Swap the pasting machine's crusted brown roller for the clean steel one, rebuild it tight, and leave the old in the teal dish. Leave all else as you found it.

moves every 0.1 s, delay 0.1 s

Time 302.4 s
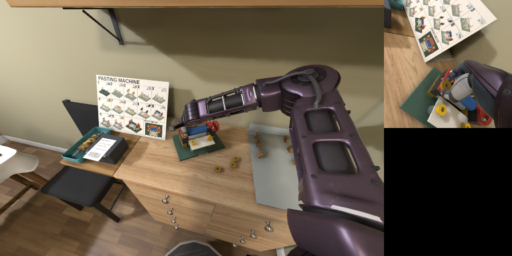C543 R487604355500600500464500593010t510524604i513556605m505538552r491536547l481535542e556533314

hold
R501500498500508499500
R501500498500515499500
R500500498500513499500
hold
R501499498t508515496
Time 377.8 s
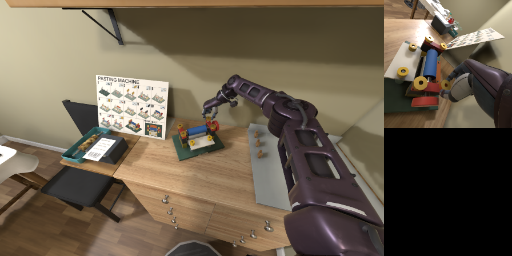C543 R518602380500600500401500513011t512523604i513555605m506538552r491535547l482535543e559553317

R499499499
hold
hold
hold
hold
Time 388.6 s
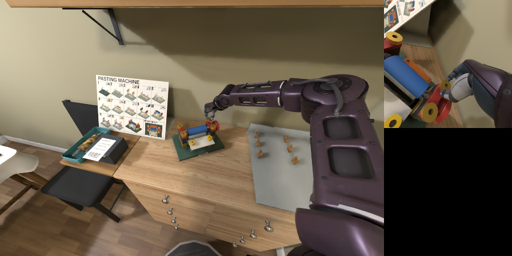C543 R518603380500600500461500592011t511524604i513555605m506538552r491536547l482535543e568536311

hold
hold
hold
R499498498500501500500t503515496i502486496
R499499498t501505499i501495499e502504500
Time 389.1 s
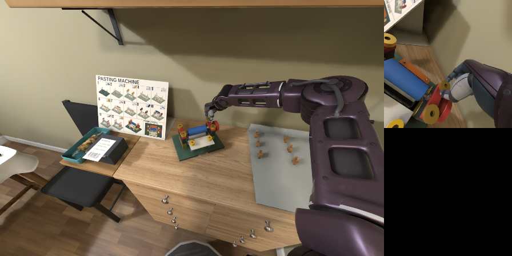C543 R518603380500600500465500594011t511523604i513555605m506538552r491536547l482535543e568537310

Rt500499500i500501500
R499500499t500497500i500503500
Rt500495500i500504500
Rt501491500i500509500m500499504r500499504l500499503
Rt501493500i500506500m500499505r500499503
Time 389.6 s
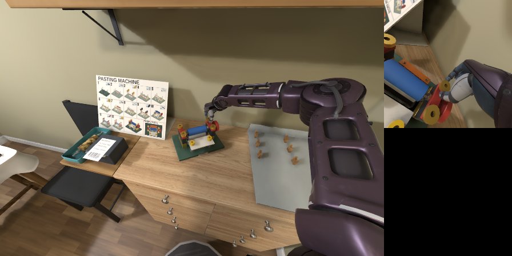C543 R518603381500600500465500594018t511519604i512560605m506538552r491536547l482535543e568538311

Ri500504500m500500505r500499506l501498505
Rm500500505r500500503l500500503
Rm500500504r500500503l500500502
Rm499499504l500500501
Rr500500502
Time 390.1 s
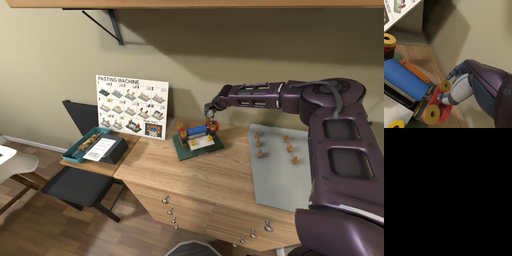C543 R518603381500600500465500594026t512513604i512565605m506537561r491535553l482534548e568538311

Rl500500501
hold
Rr500499501
Rl501500501
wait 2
R492499504500499500500l500499500e495507504
R486500510e489513508
R484501513500498500500
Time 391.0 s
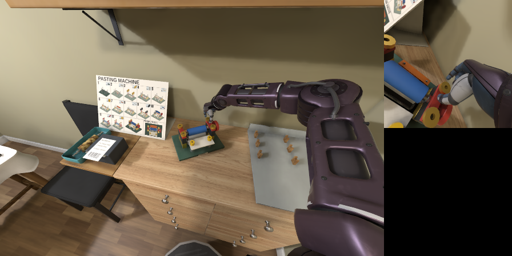C543 R516603382500600500465500594025t512513604i513565605m505536562r491534556l482533550e568538312

R487500512t501501500
R493500513501498500500t501507500
R498500515t500510500
R504500514501498500500t498511500
R510500510t495511500
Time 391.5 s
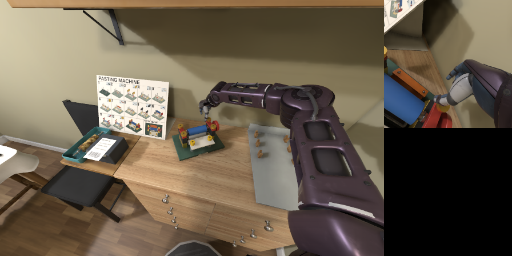C543 R512603389500600500462500593029t518509605i513565605m505536562r492534556l482533550e562543315

R514501504t492507500
R515500498500498500500t491502500
R513500491t492497500
R509500486500498500500t494493500
R503500484501498500500t497491500
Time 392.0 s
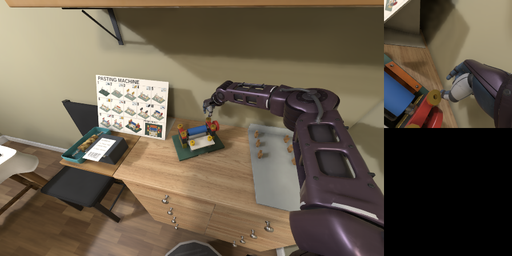C543 R518603388500600500460500592015t510523604i513565605m505536562r492534556l482533550e564545314

R497500483t500489501
R492500486500498500500t503490501e504494497
R488499491t505494501
R486499498500498500500t506497500
R486500503t505500500
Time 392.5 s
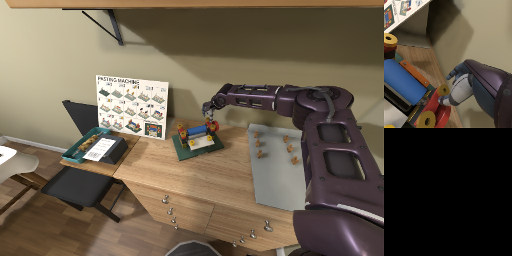C543 R516603383500600500457500590030t508509604i513565605m505536562r492534556l482533550e568542312

R488499508500498500500t505503500
R492499512t503506500
R497499513500498500500t501509500
R503500513t498511500
R509500510501499500500t495511500
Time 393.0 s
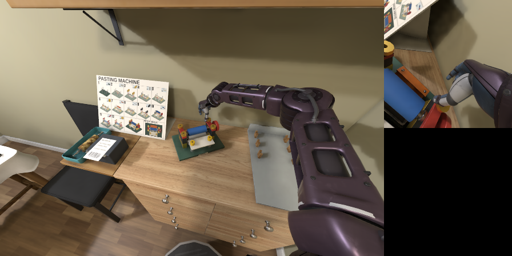C543 R512603388500600500454500589031t519508604i513565605m505536562r492534556l482533550e563545315

R514500506501498500500t492508499
R516500499t491504499
R514501493500498499500t490498500
R511501487500498499500t492494501
R506500484t495490501
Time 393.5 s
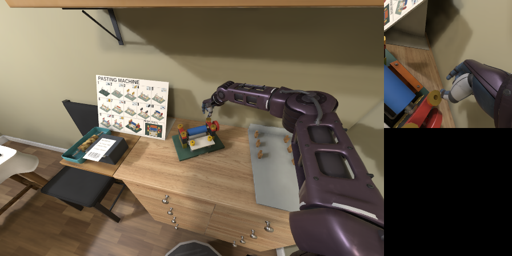C543 R517603388500600500452500588014t511524603i513565605m505536562r492534556l482533550e565546314

R500500483500498500500t499488502e511494494
R493500485t503489501e504492497
R488500490500498500500t505491501e499496500
R486499496t505496500
R487499503500499500500t505499500
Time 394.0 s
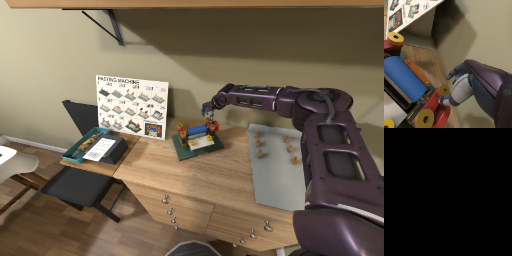C543 R515604383500600500449500586030t509509604i513565605m505536562r492534556l482533550e568544312

R488500507500499500500t504502500
R491500511500498500500t504506501
R495499513500498500500t503510501
R501500513t500513500
R507500512501498500500t496514500
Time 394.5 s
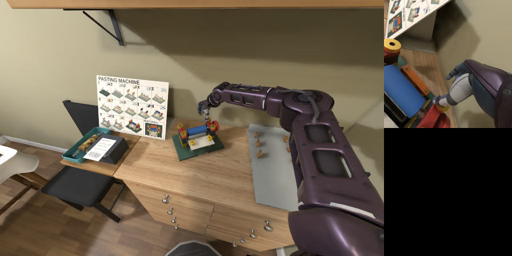C543 R511604387500600499447500585033t519505605i513565605m505536562r492534556l482533550e563546315

R512500507t493511499
R516501501500498500500t491506499
R515501494t490500500
R513501488500498499500t491495500
R507500484t494490501
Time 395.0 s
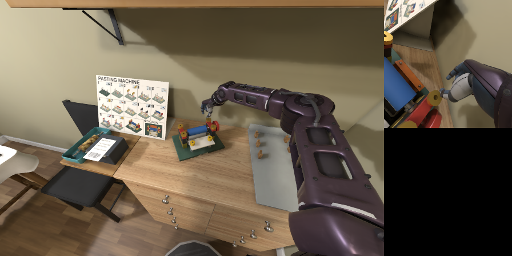C543 R516604388499600500445500584013t512525603i513565605m505536562r492534556l482533550e564548314

R501500483500498500500t498487502
R494500485500498500500t502487502
R490500488500498500500t505489501e501495499
R486499494500498500500t507494501
R485499501t505498500
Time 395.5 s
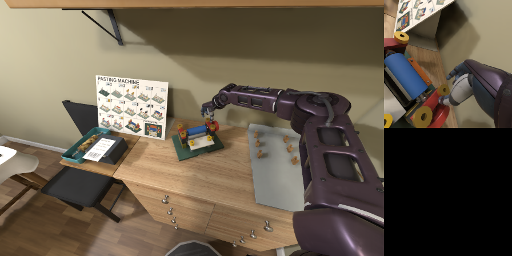C543 R515604383500600500442500582030t508509604i513565605m505536562r492534556l482533550e569546312

R487499507500499500500t504501500
R491500510500499500500t503504500
R495500513500498500500t502508500
R500499513501498500500t499511500
R506500511501498500500t496513500
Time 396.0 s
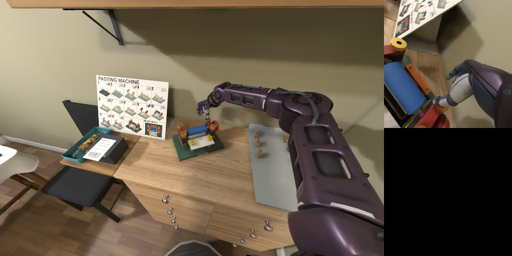C543 R511604387500600499440500580034t519504604i513565605m505536562r492534556l482533550e563547315

R512500508t492512500
R516501502500498500500t490507499
R516501496t489502499
R513501489500498499500t490496500
R510501484500498499500t493491501
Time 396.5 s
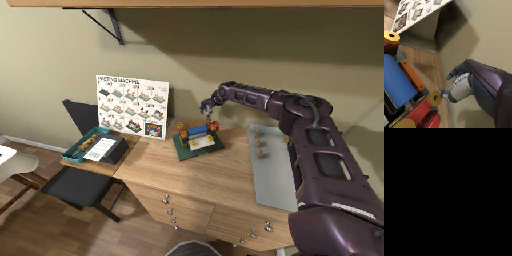C543 R516603388499600500439500579013t513525602i513565605m505536562r492534556l482533550e564549314

R507501479500498500500t497487502
R504500476500498500500t501486502e519491489
R501499482t504489502e512492493
Rt504495501
Rt504501500
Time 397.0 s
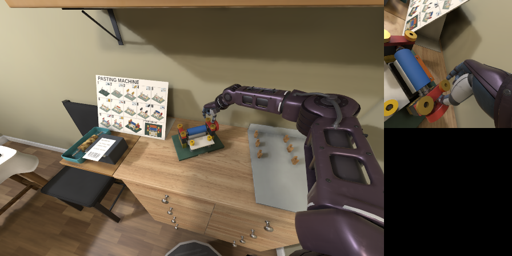C543 R518604380500600500436500577028t509511605i513565605m505536562r492534556l482533550e572546311

Rt503503500
hold
hold
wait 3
R500496499t500503500i500497500
R500494499500497500500t501509499i501491499m500500499r500500499l500500499
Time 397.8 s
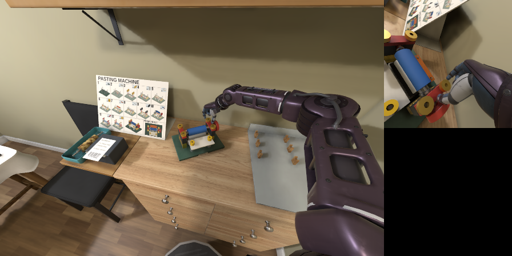C543 R518604380500600500436500577025t512513605i513565605m505536562r492534556l482533550e572546311

R499495499500482500500t500503500i500497500m501500500r500501500l501500500
R499498499500466500500r500500501
R500500500501454500500m500500501r500500501l500500501
R500500500501449500500t500499500i500501500
R498502499501461500500
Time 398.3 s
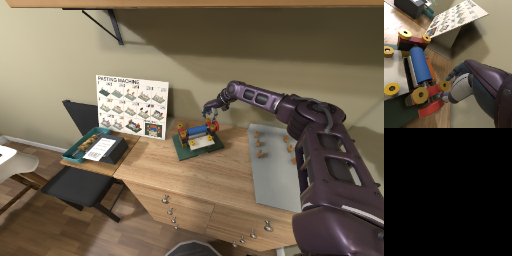C543 R518602381500600499411500547020t512517605i513562605m506536562r492534556l482533550e569553313

R497504498500480500500
R499504498
hold
hold
Rt501501500i500498500
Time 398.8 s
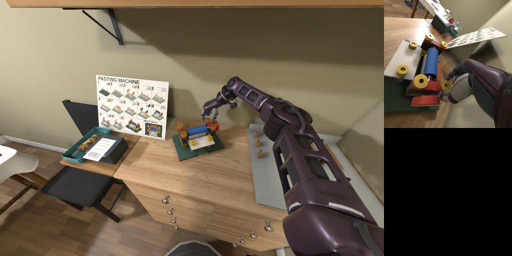C543 R518604380500600499401500513018t512518604i513562605m505536563r492534556l482533550e559557317

Rt500510500i500489500
Ri500489500
Rt500502500i500497500r500500499
Rt501506498i501492497m500500498r500500498l501500498
Rt502513496i503486495m500500497r500500497
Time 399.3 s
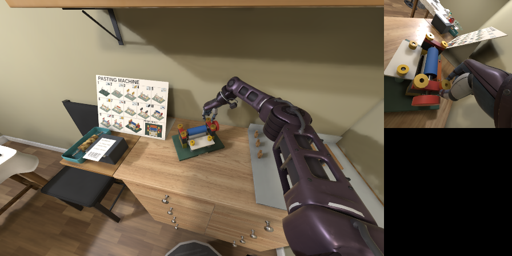C543 R518604380500600499401500513011t512523605i512558606m505536563r492534556l482533550e559557317

Rt502515495i503484494l501500498
Rt501517494i502482494m500500497r500500498l501500498
Rm500500497r500500498
Rt501516495r500500498l500500498
Rm500500497r500500498l500500498
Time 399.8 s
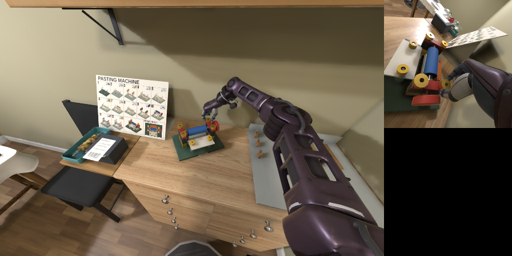C543 R518604380500600499401500513009t513525604i512557605m505536558r492534552l483533547e559557317

hold
R499499498501503500500m500500497r500500498l500501498
R499499498501511500500
R499498499500520500500
R500498499500525500500m500501499r500501498l500501499
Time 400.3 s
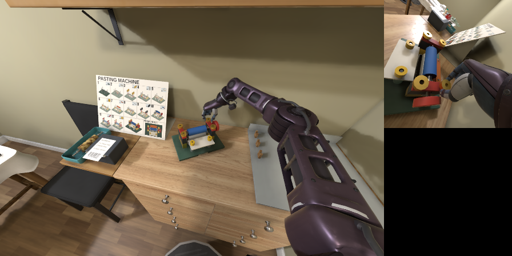C543 R518604380500600500403500522010t512524604i512557605m505536554r492533549l482534544e562557316

R500498499500526500500
R499498499500526501500e517486491
R499499499500526501500
R500498499500526500500
R499498499500527500500i503483495r500501499l500501499
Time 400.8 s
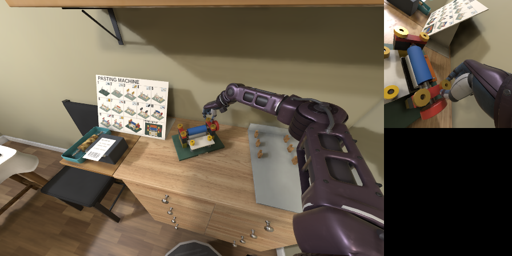C543 R518604380500600500422500562010t512524604i512556605m505537553r492534548l482535543e571551312

R500498499500527500500
R500498499500527500500
R499499499500526500500
R499499499500526500500e493485501
R500499499500526500500t504517495r499501500
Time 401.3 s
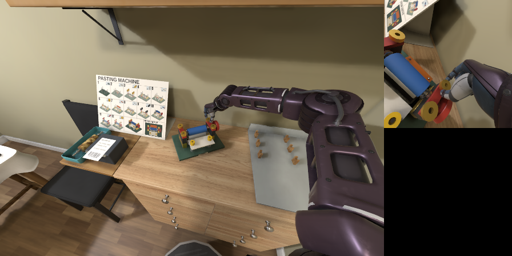C543 R518604380500600500457500590010t510524604i514556605m505537553r492535547l482535542e572544311

R500499499500525500500
R500499499500516500500t506517495
R500499499500507500500
hold
Rt507518494i501484495
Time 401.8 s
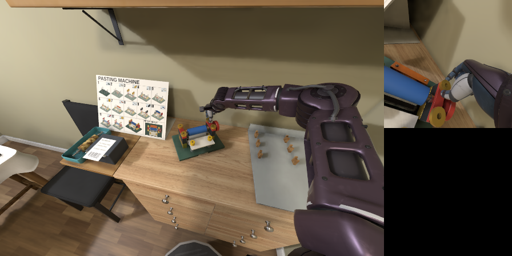C543 R518604381500600500483500599010t510524604i514556605m505537553r491536547l482535542e569540312

Rt507517494i501485495
Rt503508498i500493498
Rt499500500i501500500
Rt500498500i501502500
Rt500496500i500504500
R499499498t501493500i499505500m500499503r500499502l500499502
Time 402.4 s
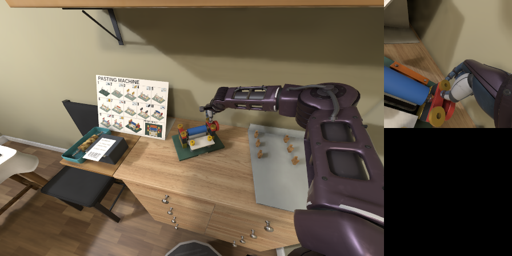C543 R518604381500600500484500599013t510522604i514557605m505537553r491536547l482535542e568540312

Rt502495500i499505500m500500505r500499503
Ri499502500m500500505r501497504l501498505
Rt502499500m500500505r500499505l500499502
Rm500500504l501499504
Rm500500503r500501503l500499503
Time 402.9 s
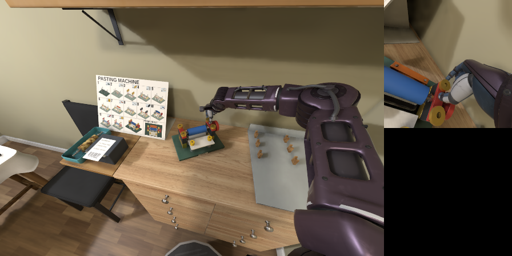C543 R518604380500600500484500599021t512517604i513563605m505537559r492533552l482533546e568540312

Rr500500502
Rr500500502
Rl501500501
R499499499
R499496499
R499494499500496500500
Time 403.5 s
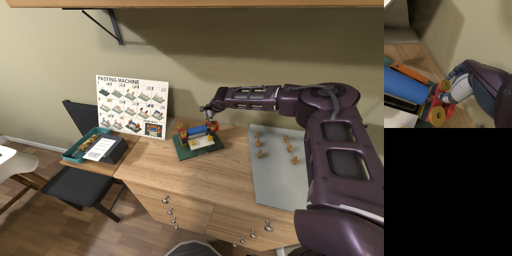C543 R518604380500600500484500599021t512516604i513562605m505537562r492534556l482532550e568540312

R499495499500481500500
R500497499500465500500
R500499499500457500500
R500499500501456500500
R499499500501455500500
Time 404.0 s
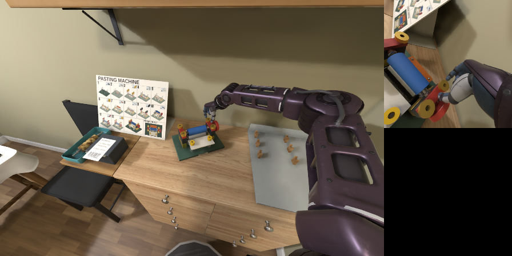C543 R518602380500600499441501581021t512516604i513562605m505537562r492534556l482533550e572544311

R499499499501454500500
R499500499501453500500e473520513
R499500499501456500500
R498502498501471501500
R498505498
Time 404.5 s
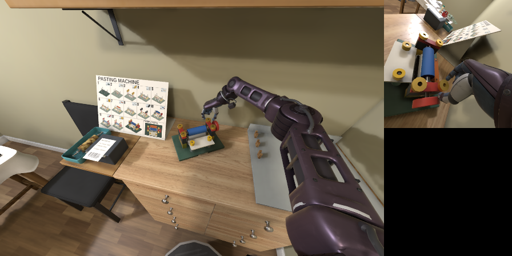C543 R518603381500600500402500518021t512516604i513562605m505537562r492534556l482533550e563555315

hold
R501502498500500499500
R500501499
Rt501510501i500489500
hold
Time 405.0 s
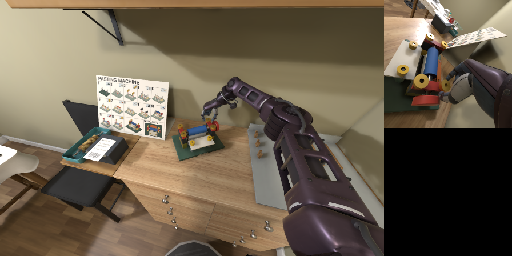C543 R518604381500600500401500513018t512518604i513562605m505537562r492534556l482533550e559557317

Rt501503500i500495500
Rt501505498i501494498m500500499r500500499l500500499
Rt501512495i502487495m500500497r500500497l500500498
Rt501516495i502483494
Rt501515495m500500497l501500498
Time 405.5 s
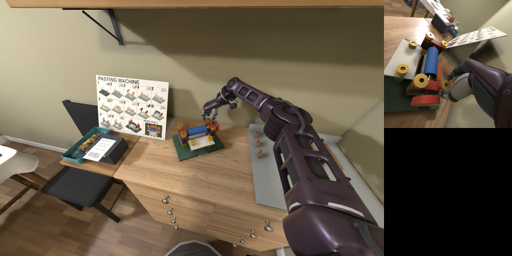C543 R518604380500600500401500513012t513523604i513557605m505537560r492534554l482533549e559557317

Rt501517495i503482495m500500497r500500498l501500498
Rr500500498
Rm500500497r500500498l500500498
Ri503482494r500500498l500500498
R500499498500502500500
R499499498500510500500t500516495m500500498r500500498l500501498
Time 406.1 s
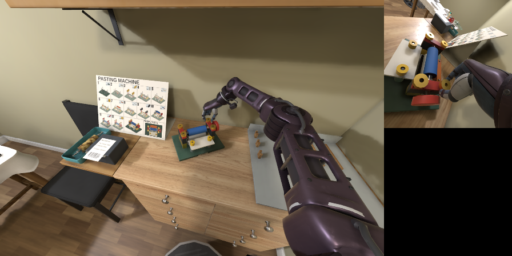C543 R518604380500600500401500513011t513523604i513557605m505537555r492534551l482533545e559557317

R499498498500519500500
R500498498500525500500
R500498498500526500500t502516495m500501499r500501499l500501499
R500498499500526500500e517485491
R500498499500526500500
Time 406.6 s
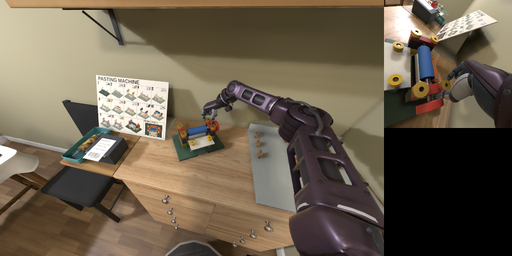C543 R518604380500600499410500543010t509524604i514556605m505537553r492534548l482534543e568555313

R500498499500527500500t507516495r500501499l500501500
R500498499500525500500
R500498499501520500500t510516496
R500498499501514500500e500488499
R499499499500500500500t511516496r499501499
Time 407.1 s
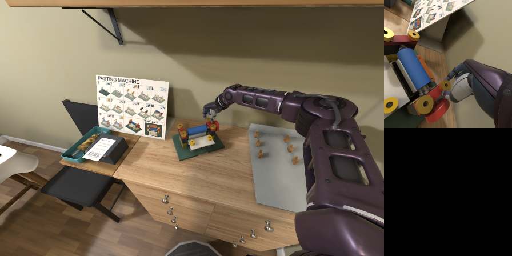C543 R518604380500600500435500576010t507524603i515555605m505538553r492535547l482535543e572547311

hold
Rt512516495
R499499498
hold
Ri501485495
Rt505508498i500493498
Rt499500500i500501500
Rt500498500i500502500
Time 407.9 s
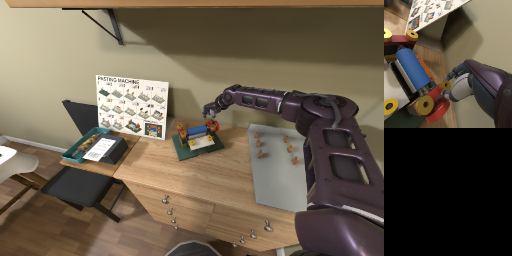C543 R518604380500600500434500576010t509524604i515556605m505538553r491536547l482535543e572547311

Rt500496500i500504500
Rt502493500i499505500m500499503r500499502l500499502
Rt503494500i499505500m500499506r500499503
Ri499502500m500498506r501497504l501498504
Rt502499500i499500500m500500505r500499505l500500503
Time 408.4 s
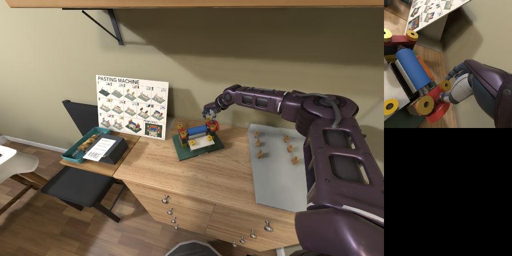C543 R518604380500600500435500576020t510517604i514562605m505537556r491535549l481534544e572547311

Rm500500504l500500503
Rr500501503l500500502
Rt501500500r500500502
hold
Rr500500501l500500501
R499498499
R499494499
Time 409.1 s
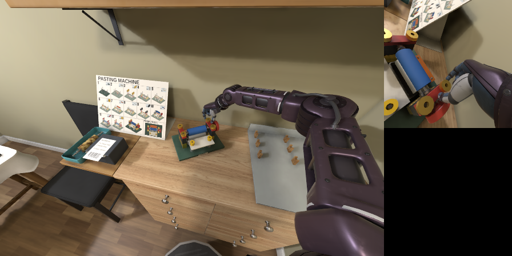C543 R518604380500600500435500576021t512516604i513562605m505536562r492534555l482533549e572547311

R500487498t500492500i499508500
R502478496t500482500i499519500l501499501
R507470493i500517500
R518468485
R528470478t500496500
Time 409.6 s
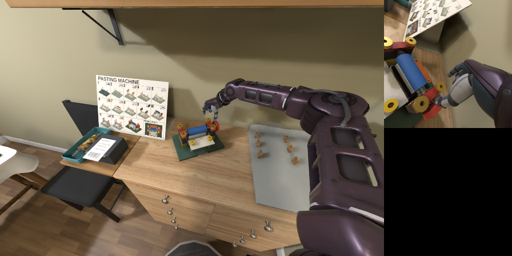C543 R519597379500600500435500576043t512502604i512579606m505536562r492534555l482533550e574543309

R533473474
R532475475
R526479479
R519484484
R512489489
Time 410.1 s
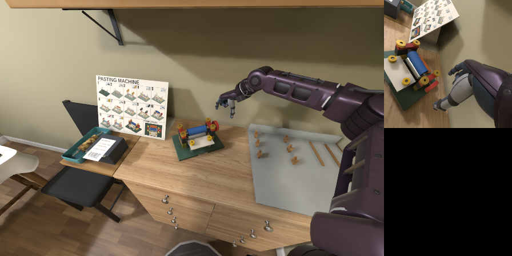C543 R534584369499600500435499576049t512498604i513581605m505536562r492534555l482533550e588540298

R507493493
R503496496
hold
hold
hold
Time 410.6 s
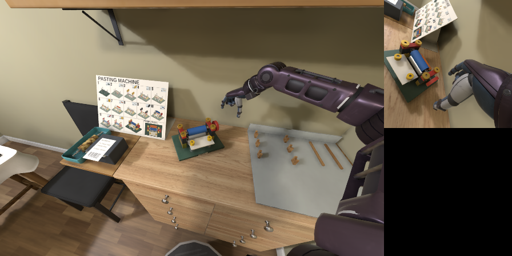C543 R538580366500600500435500576049t512498604i513581605m505536562r492534555l482533550e591539294

hold
hold
hold
hold
hold
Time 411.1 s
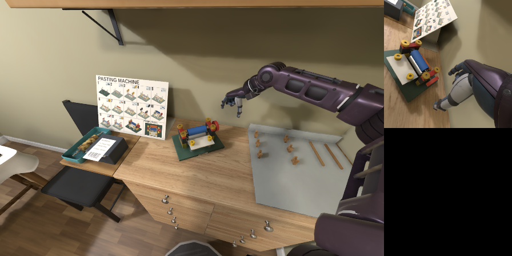C543 R538580366500600500435500576049t512498604i513581605m505536562r492534555l482533550e591539294

hold
hold
hold
hold
hold
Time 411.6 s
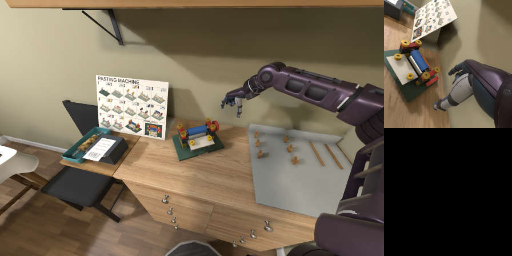C543 R538580366500600500435500576049t512498604i513581605m505536562r492534555l482533550e591539295

done
